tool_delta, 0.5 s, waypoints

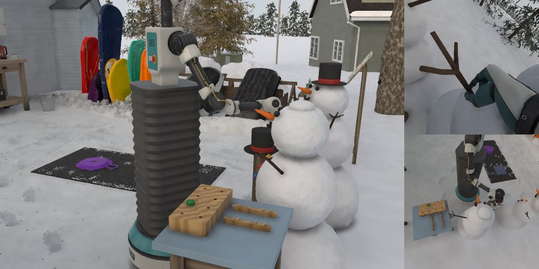R 484 594 1953, 6 99 10, 99 -5 -13, 3, tips 17 34 124, 16 58 126, 6 45 63, -10 43 56, -22 42 51. Base. Camera 1451, 0 28 96, 100 0 0

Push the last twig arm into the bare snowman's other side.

R504498506503500498497t501512496i502488495m500500500r500500500l500500500 B500500500
